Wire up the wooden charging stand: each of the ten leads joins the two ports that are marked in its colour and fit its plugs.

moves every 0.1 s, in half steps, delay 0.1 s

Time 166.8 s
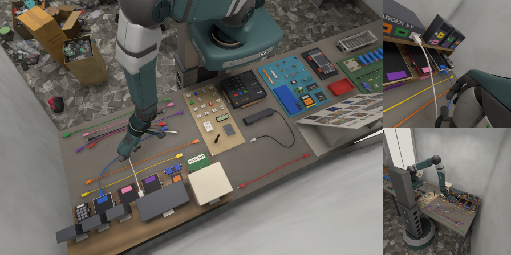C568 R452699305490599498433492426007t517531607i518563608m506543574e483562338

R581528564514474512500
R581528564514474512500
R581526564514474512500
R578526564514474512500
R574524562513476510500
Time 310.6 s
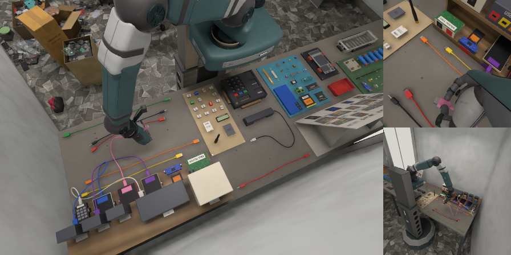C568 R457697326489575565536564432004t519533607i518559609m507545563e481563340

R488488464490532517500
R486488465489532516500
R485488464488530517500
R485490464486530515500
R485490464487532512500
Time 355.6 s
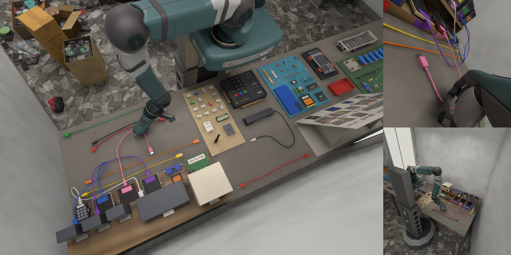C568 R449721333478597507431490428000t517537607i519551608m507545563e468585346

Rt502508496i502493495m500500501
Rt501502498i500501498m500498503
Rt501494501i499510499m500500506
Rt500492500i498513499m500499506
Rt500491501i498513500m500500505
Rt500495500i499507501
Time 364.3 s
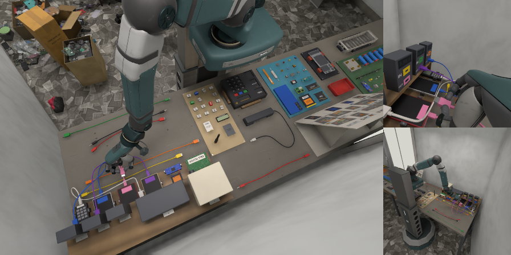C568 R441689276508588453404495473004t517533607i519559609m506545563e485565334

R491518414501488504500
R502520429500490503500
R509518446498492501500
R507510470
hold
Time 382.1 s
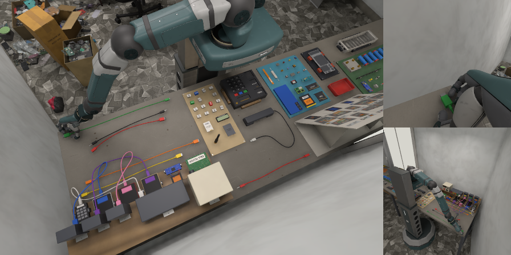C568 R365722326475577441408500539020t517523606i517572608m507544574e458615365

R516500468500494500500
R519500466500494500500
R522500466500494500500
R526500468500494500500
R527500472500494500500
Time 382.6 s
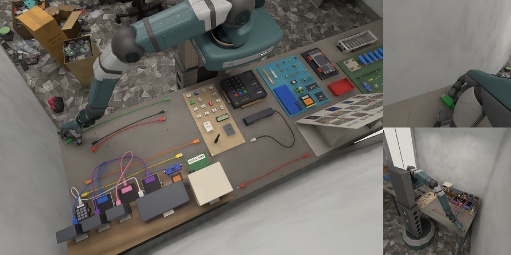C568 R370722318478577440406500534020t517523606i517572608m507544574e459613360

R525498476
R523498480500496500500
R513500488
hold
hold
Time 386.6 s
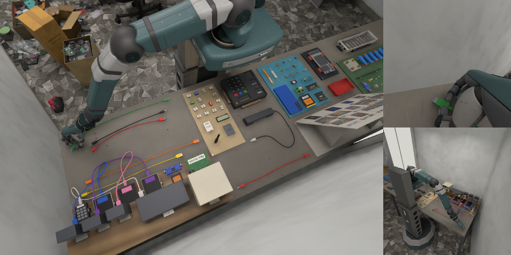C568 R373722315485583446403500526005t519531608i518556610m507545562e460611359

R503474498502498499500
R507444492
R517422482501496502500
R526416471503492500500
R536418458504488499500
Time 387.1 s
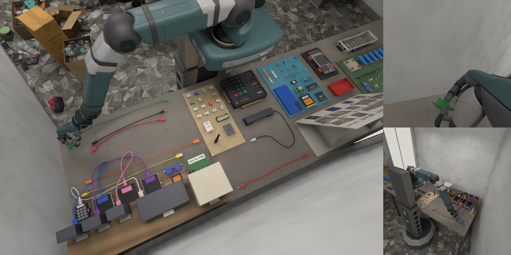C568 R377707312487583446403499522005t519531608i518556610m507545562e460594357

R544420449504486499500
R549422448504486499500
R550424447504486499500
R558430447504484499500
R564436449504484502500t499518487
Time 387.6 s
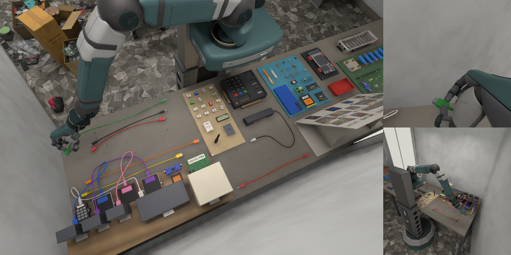C568 R390686299494585448400498509005t519531608i518556610m507545562e468573352

R576446455504484502500
R586458461504482499500
R593472468504482499500
R600484473503482500500
R602492479503482500500
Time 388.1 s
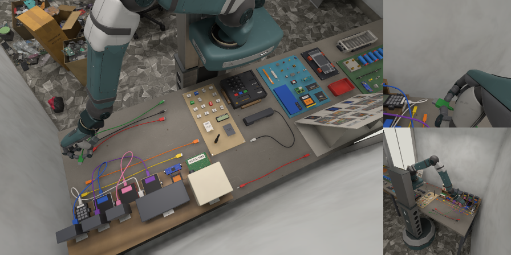C568 R413676290500587451400497493005t518531608i518556610m507545562e479558348

R604498482504482499500
R605500484504482499500
R604502482503482500500
R602510479504480502500
R598518474504478502500
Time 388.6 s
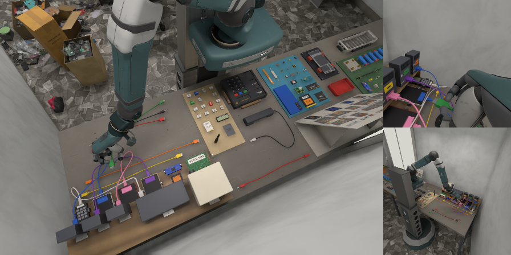C568 R441677286507589455403496476005t518531608i518556610m507545562e488551343

R593532468503478500500
R587544462503478500500
R575548454503480500500
R562546449503482500500
R543538448501484502500
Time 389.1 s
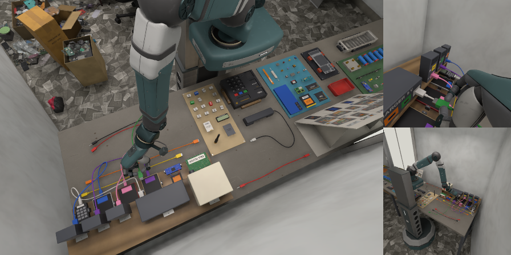C568 R462688276514591460409496458005t518531608i518556610m507545562e494558331

R528528451500488500500
R516516471
hold
hold
hold
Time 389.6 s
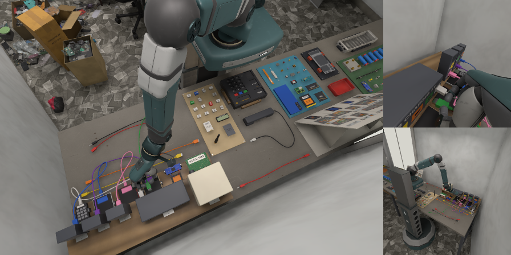C568 R466692269516591461412496453005t518531608i518556610m507545562e496563327

hold
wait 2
Rt499518487i506476479
hold
R502502496498504497500
R502504493494508492500
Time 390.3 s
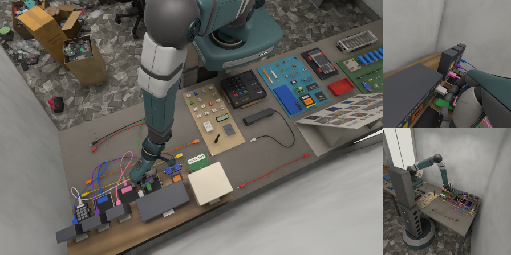C568 R466692269517590460411496454005t517531608i518557610m507545562e496563327

R502504493494508492500
R502504493495506494500
hold
hold
R500500500500500500500
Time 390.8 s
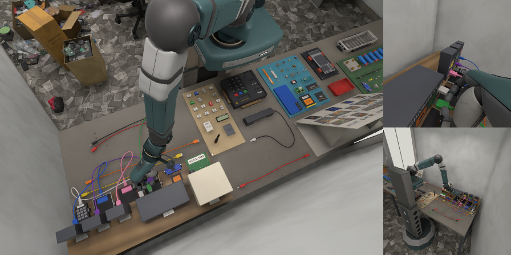C568 R467693268519588456409499459005t516531608i518557610m507545562e496564326

hold
hold
hold
hold
hold
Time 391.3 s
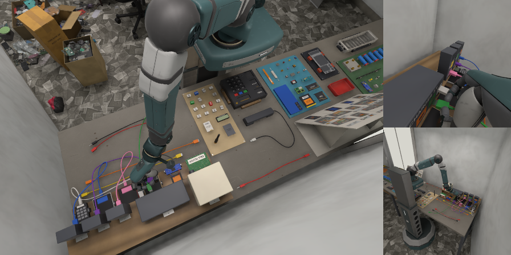C568 R467693268519588456409499459005t515531608i519557610m507545562e496564326

hold
hold
hold
hold
hold
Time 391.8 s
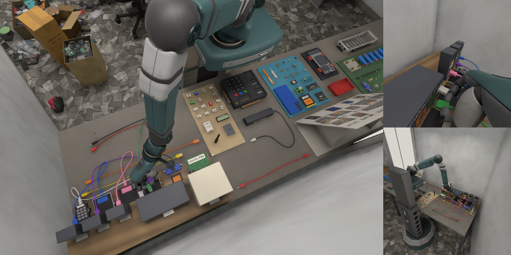C568 R467693268519588456409499459005t515531608i519557611m507545562e496564326

hold
hold
hold
R497500500497504500500
R496500498493506498500
R496500498493506498500
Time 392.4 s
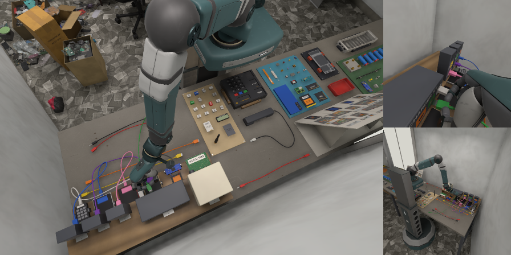C568 R467693267519587454408499461004t515532608i519557611m507545562e496565326

R499500498
R500500500497502500500
R500500500
R500500500500500500500
Rt504517488i506475478
hold
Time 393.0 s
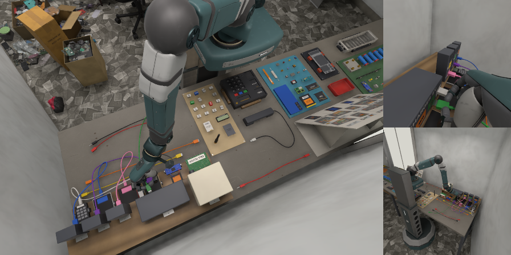C568 R466693267518586452407499462004t515532608i519557611m507545562e495565326

hold
hold
hold
hold
hold
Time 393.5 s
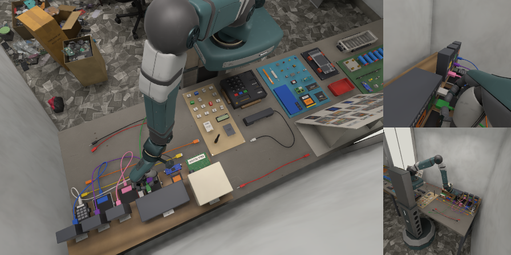C568 R466693267518586452407499462005t517531608i518557610m507545562e495565326

hold
hold
hold
hold
hold
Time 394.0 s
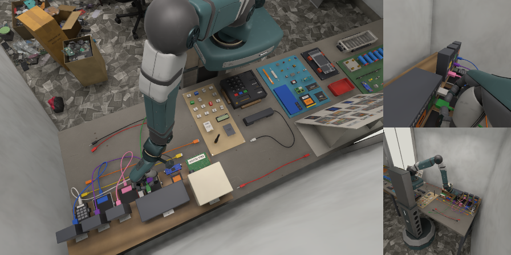C568 R466693267518586452407499462005t517531608i518557610m507545562e495565326

hold
hold
R501500502
R505500504
R507500502
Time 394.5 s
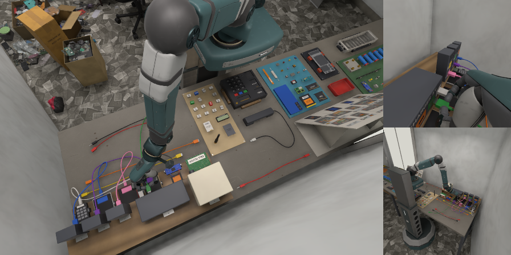C568 R467693267518586452407499462005t518531608i518556610m507545562e496565326

hold
hold
R503500498
R502500496500500500500
R502500496
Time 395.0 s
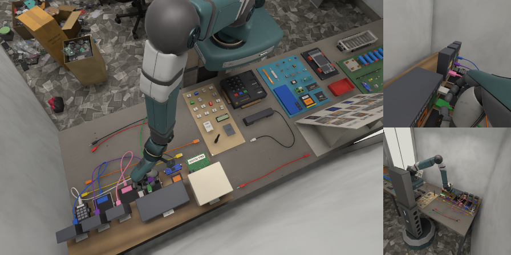C568 R468693267519585451408499462005t518531608i518556610m507545562e496565326

R502500496
R502500496500500500500
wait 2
R500500497
R499502498
hold
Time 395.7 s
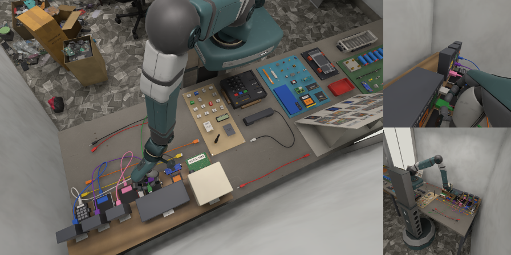C568 R468693267519585451408499462005t518531608i518556610m507545562e496565326

R499502496
hold
R501502492
hold
R503502490
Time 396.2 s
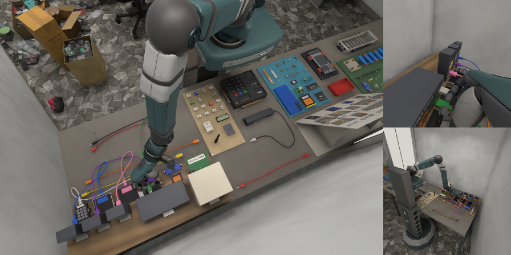C568 R468693267519585451408499462005t518531608i518556610m507545562e496565326

Rt499517488i506476477
R503504490500500500500
hold
hold
hold
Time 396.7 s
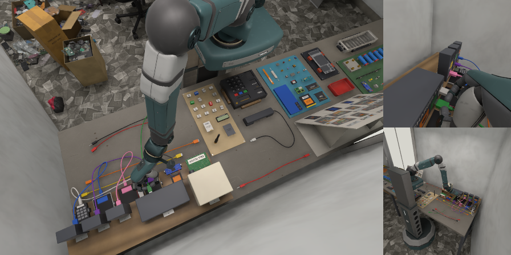C568 R467693266519585451407499462005t517531608i519557610m507545562e496566326

hold
hold
R504502495
R504500495
R504500495500498503500
hold
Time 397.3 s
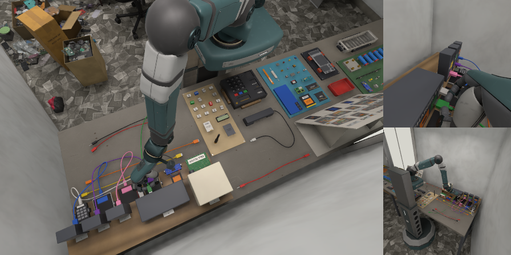C568 R467693266519585451408498462005t516531608i519557610m507545562e496566325

R505498494498498501500
R505498494498498501500
hold
R505500494500498503500
hold
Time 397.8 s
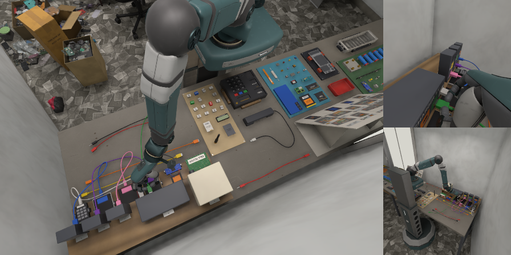C568 R468693266518585450408497461005t516531608i518557610m507545562e496566325

hold
hold
R504500492
hold
R504500492
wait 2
R505502496t501509495i503485490
R506504501t501500500i500499500
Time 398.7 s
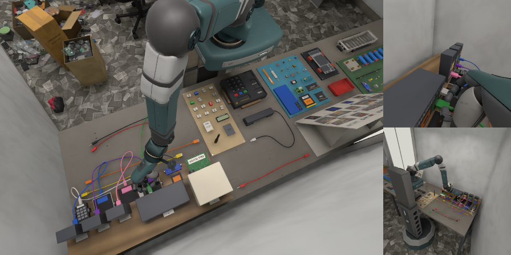C568 R468693266518585450408497461005t516531608i518557610m507545562e496566325

Rt500498500i500502500
R503502500t500495501i500504500
R501498502t499492501i499509499m500499503
R500494503t500495500i499508498m500499506
R496494508t501502498i499505498m500500507
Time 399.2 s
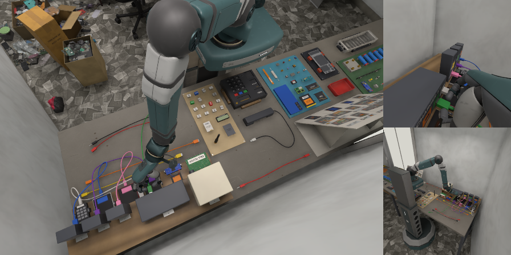C568 R468692266518585450408496460015t516525609i518565609m507544565e496565325

R492498516501502502500i500500499m500500506
R492504519m499500506
R494508515500500503500t501502499i500498500
R496508508m500499503
R500504503
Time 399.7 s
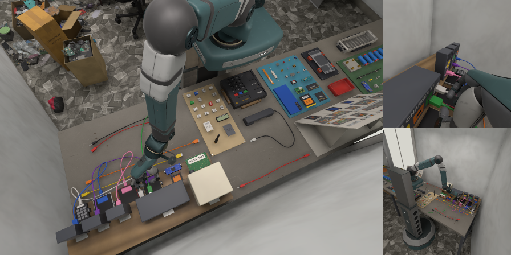C568 R467693270516585450408495461010t517529606i517565608m506544573e495566326

Rm500500501
hold
Rt500504500i501494500
R497504500
R496508498t500504500
Ri500494500
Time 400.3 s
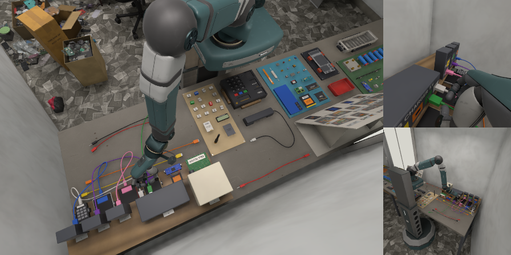C568 R466694270516585450408495461004t518533606i518560608m506543574e494567326

Rt500502500i500494500
Rt500502500
R500502500502500499500t500503500i501494499
Rt500503500i501494499
R500500500500500500500t500503500
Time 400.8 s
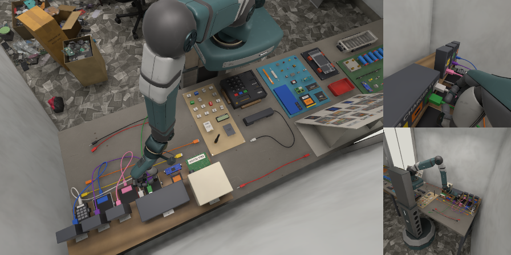C568 R466695270516586451408495461000t517536607i519553609m506543574e494567326

Rt501502498i501496498
Rt501504498i501495497m500500499
Rm500500498
hold
Rm500500498
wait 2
R499498498
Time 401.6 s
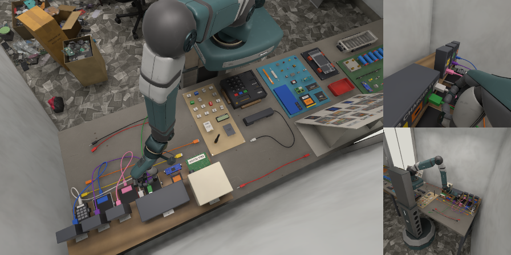C568 R466695270516586451408495461000t517536607i519551608m506544571e494567326

R498498497
R499498496
R501500494
R501500494
R500500493
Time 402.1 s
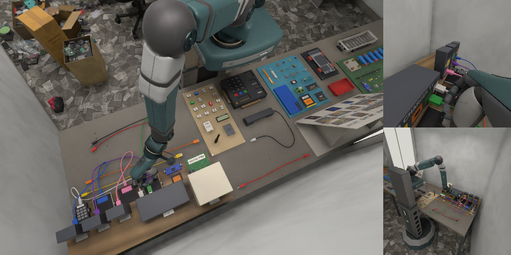C568 R466694269516585451408495461000t517536606i519551608m506544571e494567326

R501500492t502505498i501495497
R501500492500498500500
Rt502506497i501494496m500500499
hold
Rt502507497i501493496m500500498
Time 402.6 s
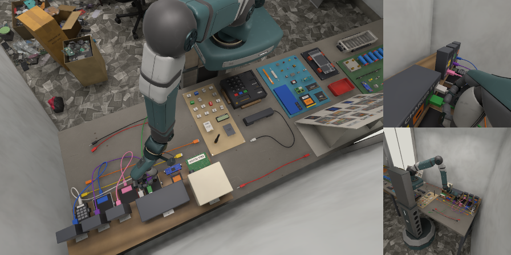C568 R466694269517585451408495461000t516537606i520551608m506544571e495567326

hold
Rt503508497i501492495
hold
R504500495t502509496i500490494m500500499
R502502493
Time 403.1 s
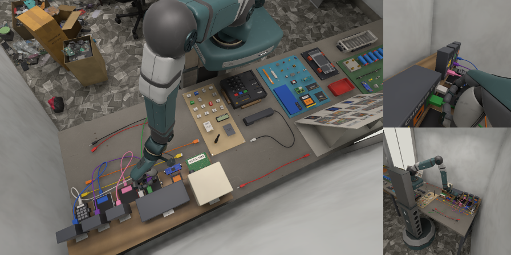C568 R466694268517585451408495461000t516537606i519552608m506544569e495567325

Rt503510495i502490493
R501502494
R502502493t503511494i502489492m500500499
hold
Rt504512494i503488492
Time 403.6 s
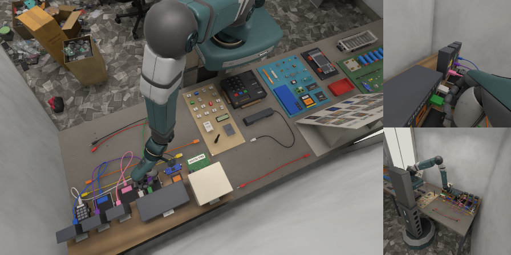C568 R467694268517585451408496461000t516537605i519552608m506544568e495567325

hold
Rt504513493i503487491m500500499
hold
R500500493501498502500t504514493i503486491
hold
R500502490t504515492i503485490m500501499
R500502490
Rt504516491i503484489
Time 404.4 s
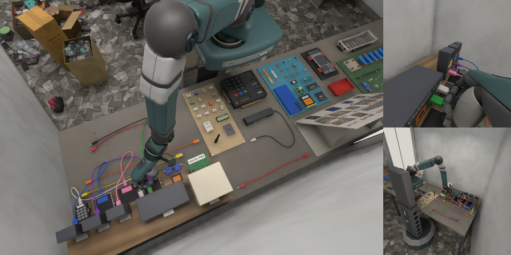C568 R467694268517585451408495460000t516537605i519552608m506544566e495567325

hold
Rt505517490i504483488m500500499
hold
Ri504483487
R500500497500500500500t504512493i503489491m500499501
R502498503500502500500t503502499i500502498m500499505
R504498505t502493501i499512500m500499507
Rt502491502i498513500m500500506
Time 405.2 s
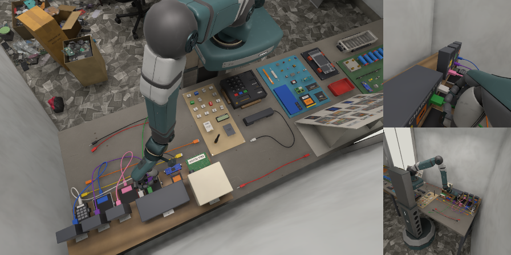C568 R468694268517585450408496461000t517537605i519555607m506543569e495567325

Rt501490502i498512500m500500505
R495496504t500496500m500500502
R492478516504500502500t500499500i500503501m500500502
R490458530511496504500i500499501
R492456539519490506500i500498500
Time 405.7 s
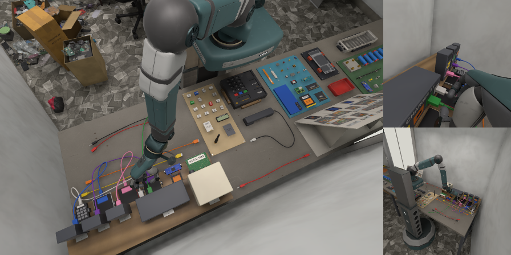C568 R466690272516587454409495460011t518529606i517567608m506543574e495561328

R493468540528486507500
R493482538530480507500
R495490536530478507500i500499500
R496494535531478504500
R499498536530478503500
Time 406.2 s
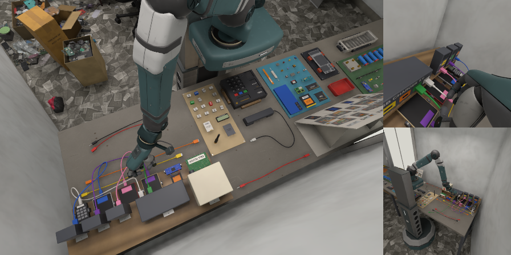C568 R465685283516597482417503444010t518529607i517565608m506543574e496551336

R498502534528476504500
R498504534527474502500
R498506534528474501500
R498508534527474500500
R501512534526472498500
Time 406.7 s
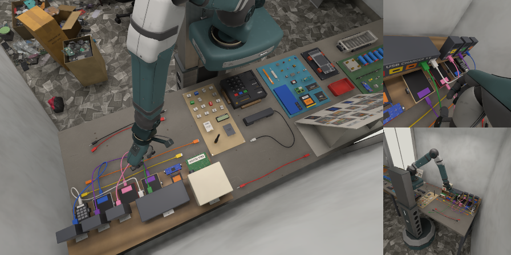C568 R464686294515598511433518428010t518529607i517565608m506543574e496549338

R501514534525472496500
R500514533523472498500
R501514534522470496500
R502514533522470493500
R500514533522470493500
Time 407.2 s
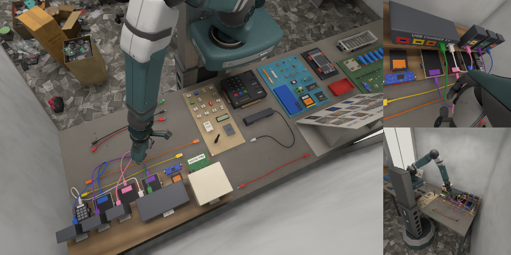C568 R465690304512593536455537419010t518529607i517565608m506543574e493551339

R501514534520470493500
R501514534518470491500
R502514533518470491500
R502514533519470488500
R501516534518468487500
